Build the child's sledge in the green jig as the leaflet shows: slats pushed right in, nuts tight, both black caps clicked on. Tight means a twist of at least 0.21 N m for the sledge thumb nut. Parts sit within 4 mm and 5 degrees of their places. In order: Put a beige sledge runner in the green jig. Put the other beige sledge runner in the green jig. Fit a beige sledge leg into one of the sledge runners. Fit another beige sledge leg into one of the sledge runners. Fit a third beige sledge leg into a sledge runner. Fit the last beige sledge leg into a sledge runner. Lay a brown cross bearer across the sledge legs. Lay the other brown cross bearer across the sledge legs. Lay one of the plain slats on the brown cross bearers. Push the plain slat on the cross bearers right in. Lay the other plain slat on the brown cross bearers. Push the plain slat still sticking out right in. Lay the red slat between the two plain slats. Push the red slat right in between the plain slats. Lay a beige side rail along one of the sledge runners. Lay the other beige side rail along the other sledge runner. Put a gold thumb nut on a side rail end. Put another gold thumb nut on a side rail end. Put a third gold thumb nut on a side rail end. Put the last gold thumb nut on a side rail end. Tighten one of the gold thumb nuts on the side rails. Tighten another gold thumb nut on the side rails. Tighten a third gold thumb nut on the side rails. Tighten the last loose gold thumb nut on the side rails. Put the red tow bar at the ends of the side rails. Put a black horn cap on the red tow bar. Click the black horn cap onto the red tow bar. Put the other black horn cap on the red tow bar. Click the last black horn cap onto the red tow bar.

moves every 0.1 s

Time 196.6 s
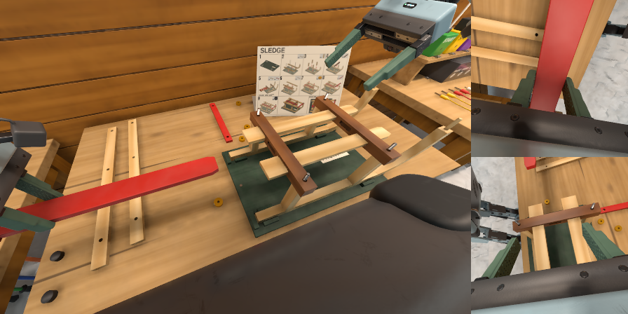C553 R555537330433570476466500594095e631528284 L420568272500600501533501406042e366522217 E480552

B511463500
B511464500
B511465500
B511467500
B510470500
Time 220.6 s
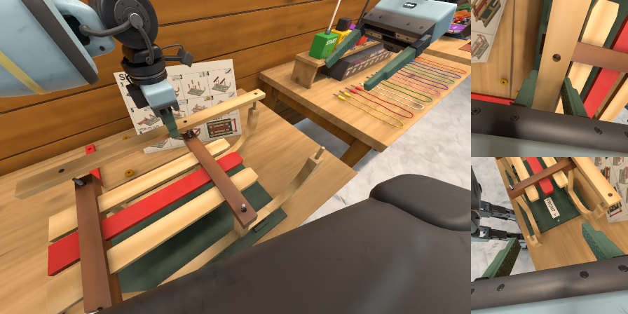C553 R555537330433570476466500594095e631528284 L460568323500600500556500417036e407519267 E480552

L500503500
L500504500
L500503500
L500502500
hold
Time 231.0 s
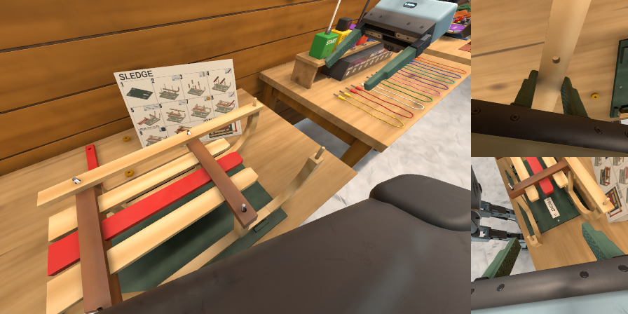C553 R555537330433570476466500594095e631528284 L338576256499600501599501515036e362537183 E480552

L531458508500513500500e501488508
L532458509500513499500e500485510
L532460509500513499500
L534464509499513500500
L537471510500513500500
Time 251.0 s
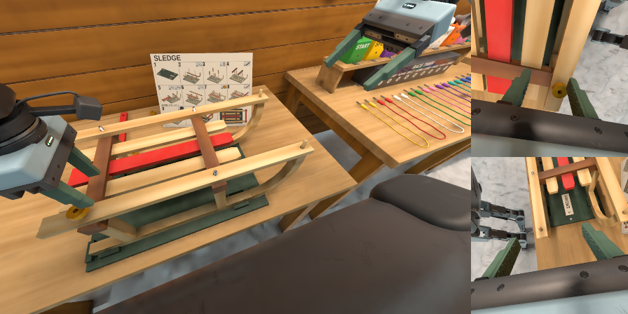C553 R555537330433570476466500594095e631528284 L433567285499600500533501406056e373519234 E480552

L527503546e528498542
L527503545e531498540
L527502546
L527502546
L526503546
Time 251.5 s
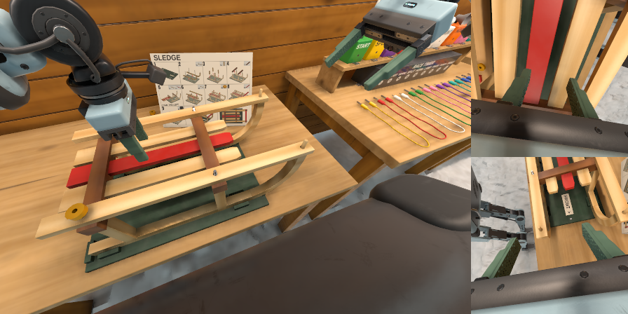C553 R555537330433570476466500594095e631528284 L447567308500600500533500406056e391518255 E480552

L525502544
L523502540
L517502530
L510501518
L504500509
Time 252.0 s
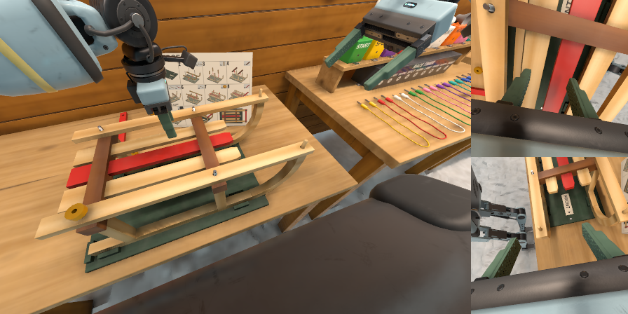C553 R555537330433570476466500594095e631528284 L458568327500600500533500406056e408520267 E480552

hold
hold
hold
B503502500
B510506500
B519512500
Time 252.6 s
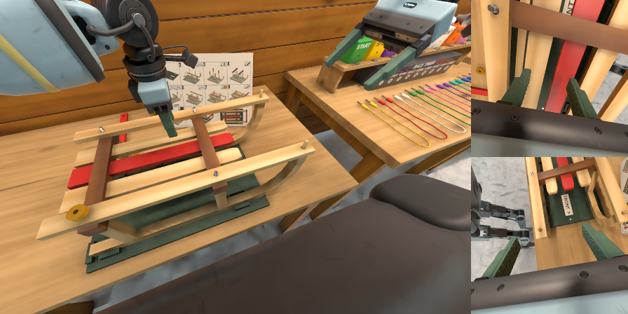C553 R555537330432570476466499594095e630528285 L458568327500600501533501406056e408520269 E480552

B529518500
B538523500
B545527500
B550530500
B553532500
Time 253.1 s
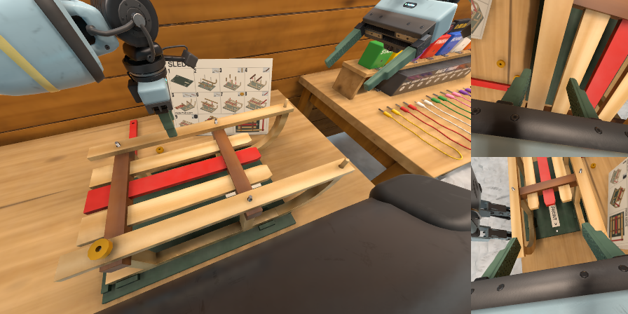C553 R555537330433570476466500594095e628528286 L458568327500600501533501406056e406520270 E480552

B554533500
B554533500
B551530500
B545527501
B539524501
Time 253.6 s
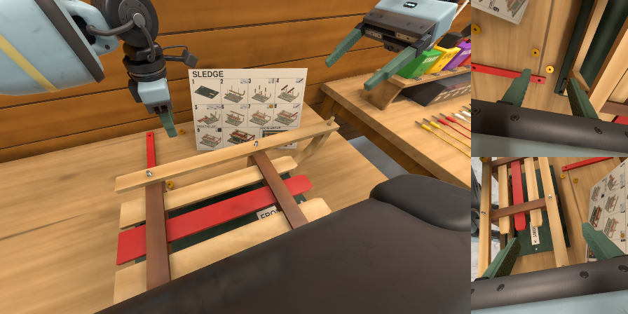C553 R555537330433570476466500594095e629528285 L458568327500600501533500406056e407520269 E480552

B531519500
B522513500
B511507500
L503499498
hold
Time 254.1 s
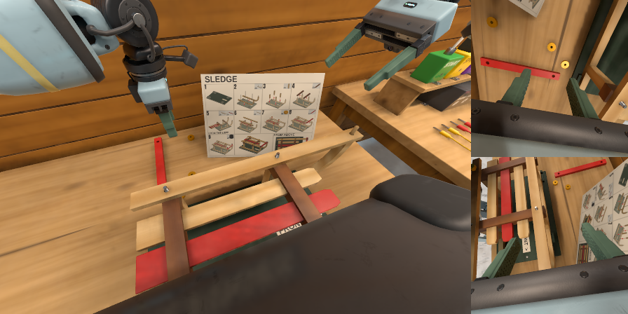C553 R555537330433570476466500594095e632528283 L458568327500600500533500406056e410520267 E480552

hold
hold
hold
hold
hold
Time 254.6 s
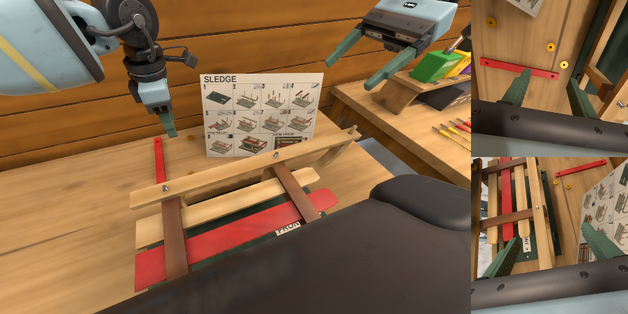C553 R555537330433570476466500594095e631528284 L458568327500600501533501406056e409520268 E480552

L500506500
L500514500
L500526499
L500536499
L501543499
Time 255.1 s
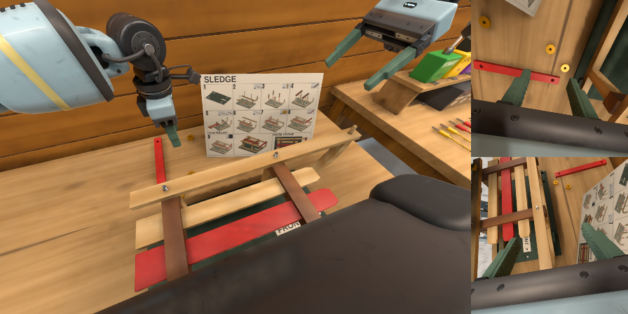C553 R555537330433570476466500594095e631528284 L458579327500600500533500406056e408525268 E480552

L500546500
L500547499
L501546499
L501544499
L500539499
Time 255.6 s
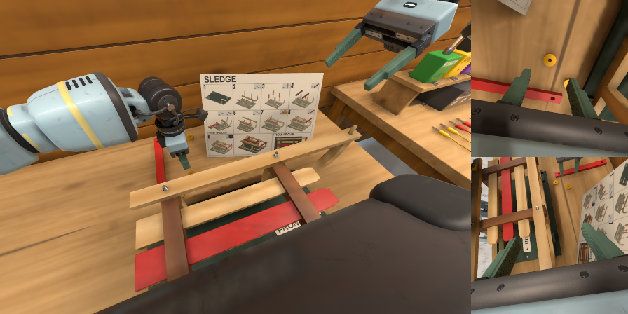C553 R555537330433570476466500594095e631528284 L459604326500600500533500406056e407539270 E480552

L500528499
L500517500
L501508500
hold
L500500500
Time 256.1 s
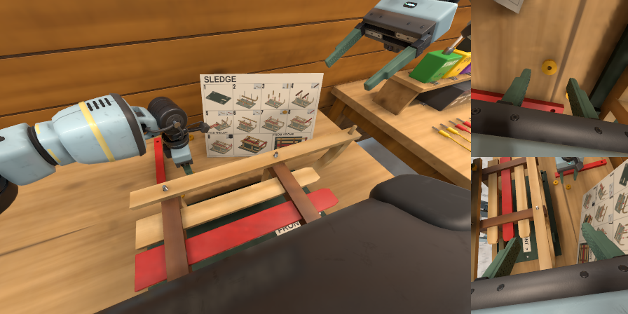C553 R555537330433570476466500594095e631528284 L459613326500600501533501406056e408544270 E480552

hold
L500501500
L500510500e501502500
L500520500501500499500e501507500
L500522500
L500520500
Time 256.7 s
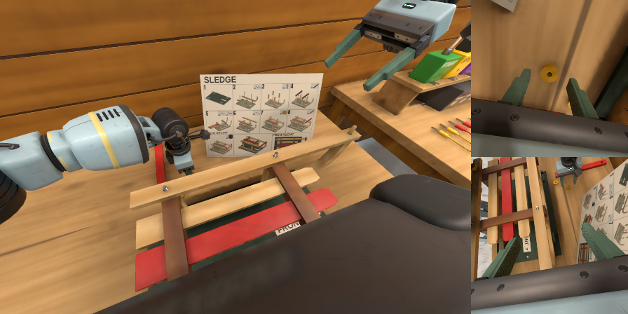C553 R555537330433570476466500594095e631528284 L459622326501600501533501406056e408547270 E480552

L500519500
L500517500
L500510500
L500503500
hold
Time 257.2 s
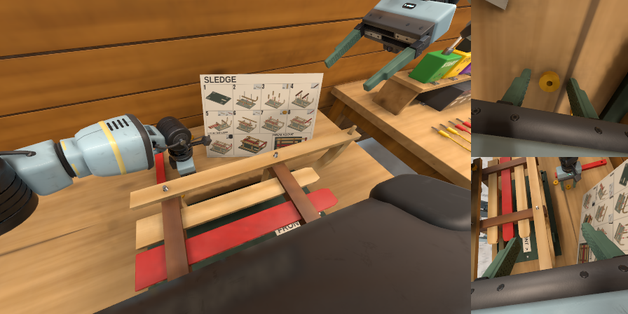C553 R555537330433570476466500594095e631528284 L459627326501600501533501406056e409551270 E480552

L500500500500500500460
L500500500500500500460
L500500500500500500460
L500500500500500500463
hold
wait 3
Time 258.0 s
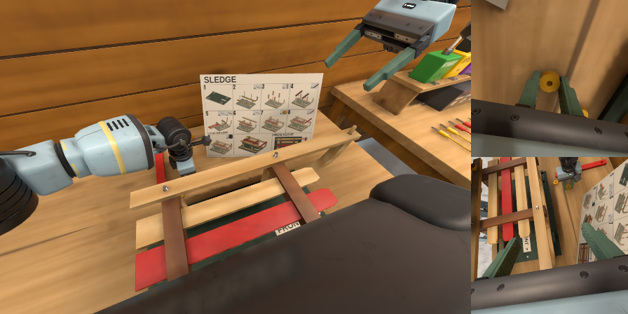C553 R555537330433570476466500594095e631528284 L459627326501600501533501406029e409551270 E480552

L500483499
L500466497
L500456494
L501453491
L501451490
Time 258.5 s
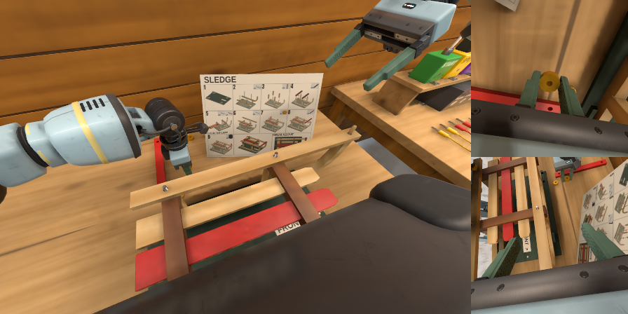C553 R555537330433570476466500594095e631528284 L459610324501600502533502406029e405541269 E480552

L501451489
L501450490
L501450490e496471494
Re500501500 L501451490e497471493
L501452489
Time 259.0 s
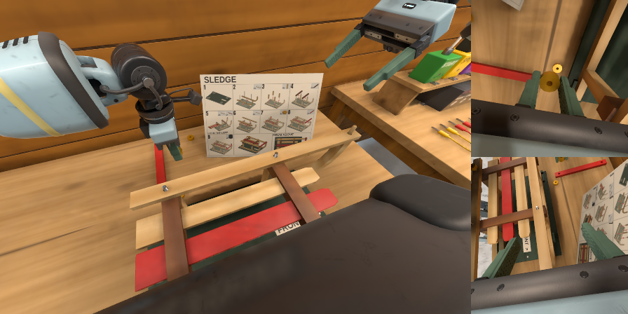C553 R555537330433570476466500594095e631528284 L459582318501600502533501406029e402526265 E480552

L501455486
L502460482
L503475472
L504487461
L504495454e483491484
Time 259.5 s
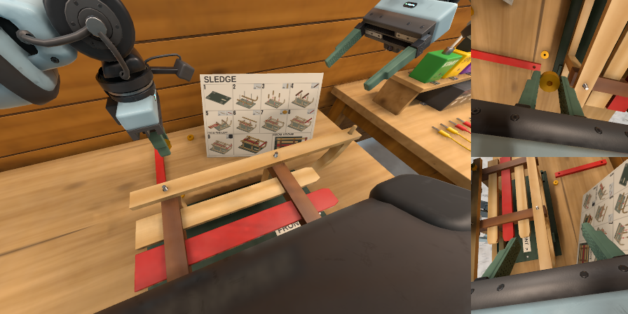C553 R555537330433570476466500594095e631528284 L461564304501600502533501406029e397516259 E480552

L505499453e484491484
L504501462
L503501473
L502501486
L501500496500500499500
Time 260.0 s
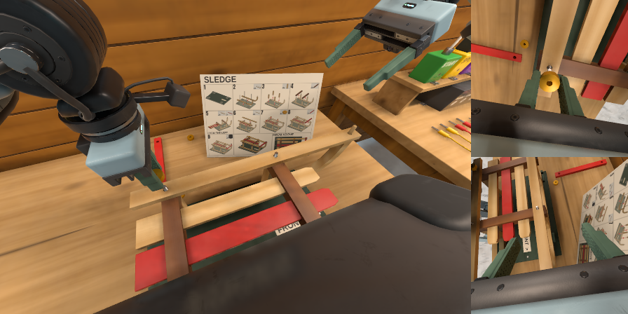C553 R555537330433570476466500594095e631528284 L463564286501600502533501406029e392514254 E480552

hold
hold
L500510501
L501519502499500501500
L501519501
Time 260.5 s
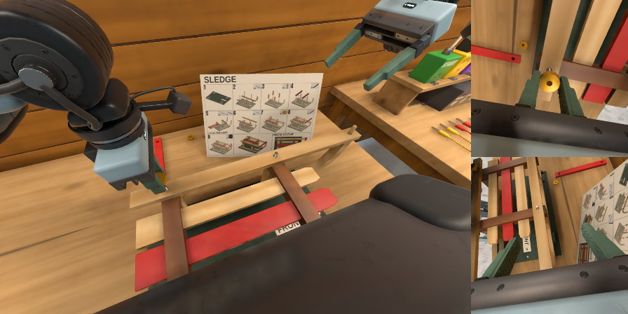C553 R555537330433570476466500594095e631528284 L463568287501600501533501406029e392516255 E480552

L500513501
L500509500
L500506500
L500503500
hold
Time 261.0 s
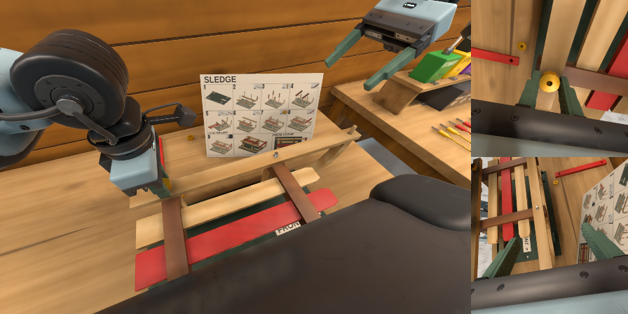C553 R555537330433570476466500594095e631528284 L463573287501600501533501406029e392518256 E480552

hold
L500501500
L500502500500500500516
hold
hold
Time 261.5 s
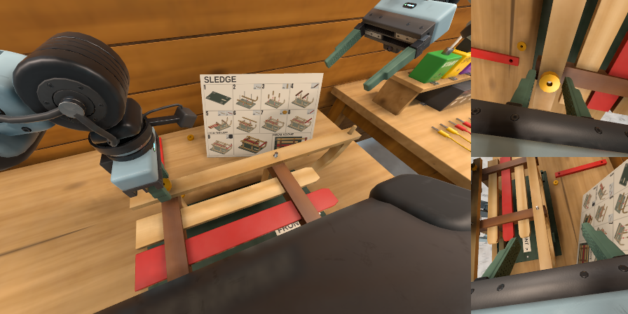C553 R555537330433570476466500594095e631528284 L463574287501600501533501406045e392519256 E480552

hold
hold
hold
L500487501500499500500
L498476503500496500503
L495481510500485500500
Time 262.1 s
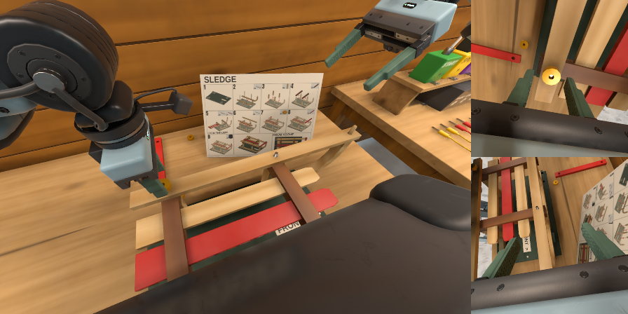C553 R555537330433570476466500594095e631528284 L462567288501600501539501408048e392516255 E480552

L491492517500473500500e502490497
L488498522500467500500
L488499523500466500500
L488501523500466501500
L488503522500467501500
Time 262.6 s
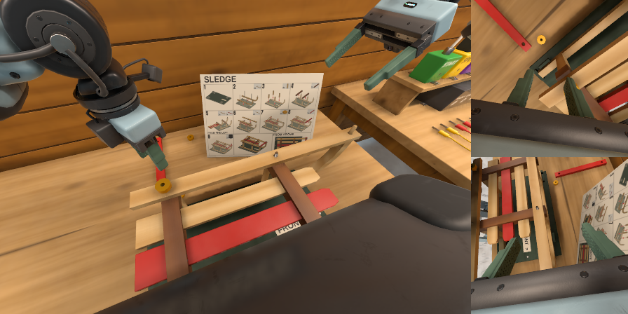C553 R555537330433570476466500594095e631528284 L456566300500600501586500448048e393513255 E480552

L490508519500471500500
L491516516500476500500
L493526511500483501500e501507504
L496534507501489500500
L498541503501495500500
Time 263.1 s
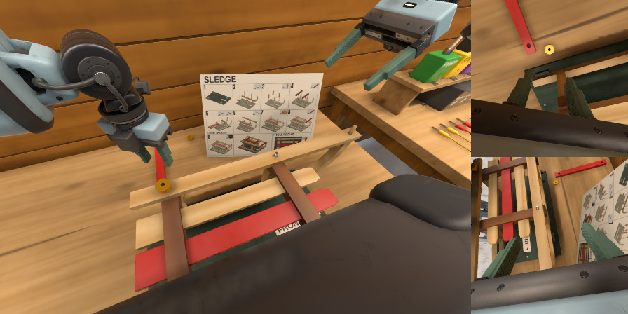C553 R555537330433570476466500594095e631528284 L452580307500600501598500481048e393517257 E480552

L499546501500498500500
L500549500
L500549500
L500547500e502522506
L500542500e504518506
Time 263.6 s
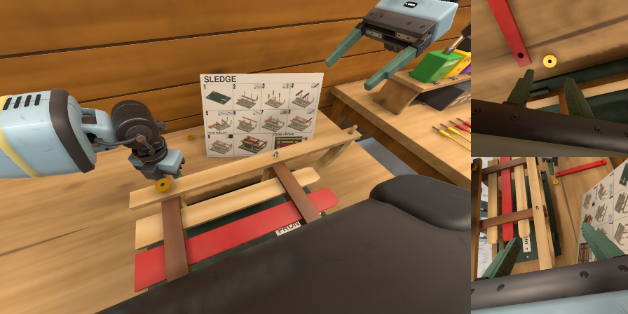C553 R555537330433570476466500594095e631528284 L452606307500600501598500482048e393530260 E480552

L500531500e503514504
L500518500e500510501
L500509499
hold
L500500500
L500500500
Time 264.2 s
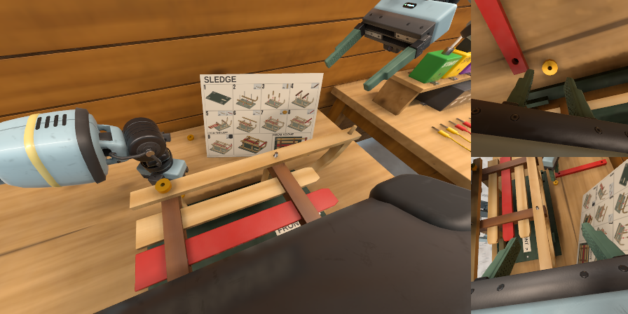C553 R555537330433570476466500594095e631528284 L452614307500600501598500482048e394535262 E480552

L500502500
L500510500
L501520500
L501522500500501500500
L500519500
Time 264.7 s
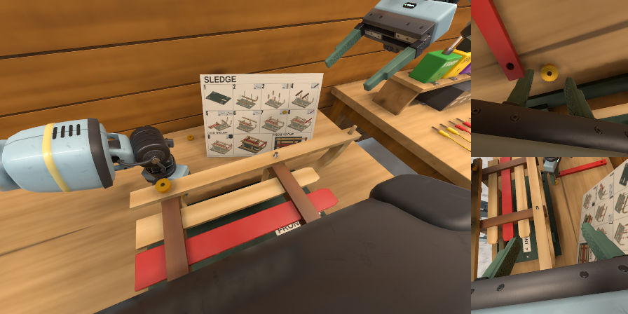C553 R555537330433570476466500594095e631528284 L452621307500600501598500482048e395540262 E480552

L500518500
L500517500
L500511500
hold
hold
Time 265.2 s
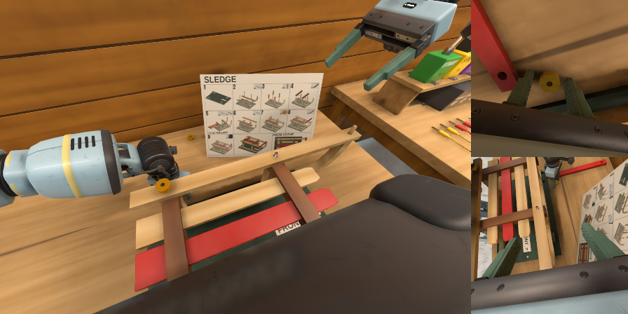C553 R555537330433570476466500594095e631528284 L452628307500600501598500481048e396544263 E480552

L500499500500500500460
L500499500500500500460
L500500500500500500460
L500500500500500500469
hold
hold
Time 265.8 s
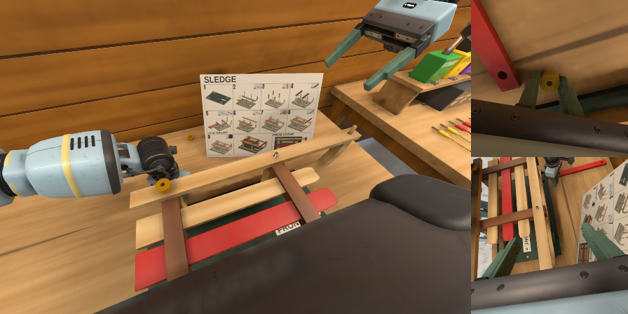C553 R555537330433570476466500594095e631528284 L452627307500600501598500481028e396544263 E480552

L501484500500499500500
L503468500500498500500
L507458500500496500500e501474500
L510454500500495500500
L512451500500494500500
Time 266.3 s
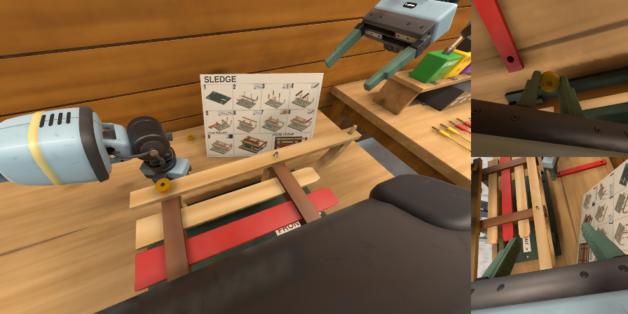C553 R555537330433570476466500594095e631528284 L455610307500600501599500487028e396533262 E480552

L512452499500494500500
L512453500500494500500
L512453500499494500500
L512452500499494500500e511473500
L511453500500494500500e509472497
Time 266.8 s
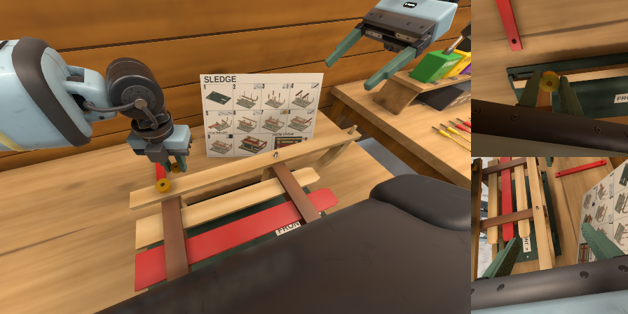C553 R555537330433570476466500594095e631528284 L462583307500600501600500498028e399520262 E480552

L511455500500494500500
L510460500500495500500
L507470500500496500500
L504482500
L502492500500499500500
